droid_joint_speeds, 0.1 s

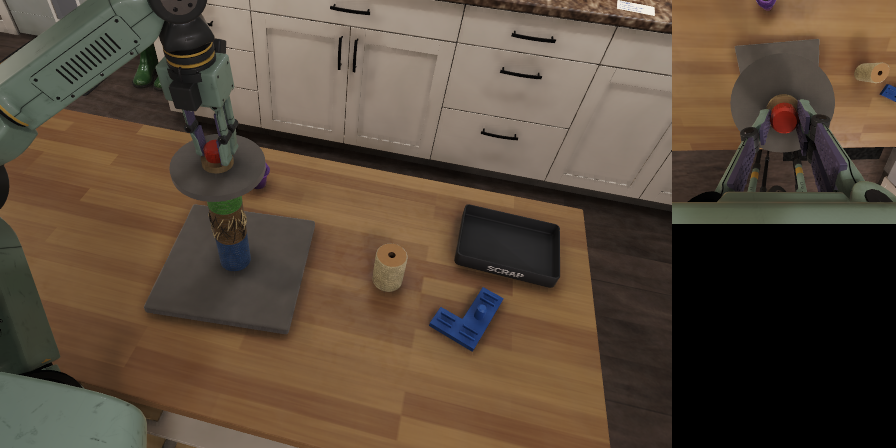R joints -44 124 62 84 55 114 -52, 657 -78 307, 4 -4 -100, -10 -99 4, 33. Torso joints 618. Base. Camera 82 -333 806, 67 7 -74, 14 -99 4

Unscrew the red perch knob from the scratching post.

[-0.03, -0.02, -0.03, 0.05, -0.01, -0.03, -2.29, 0.74, 0.005, 0.000, 0.000, 0.00]
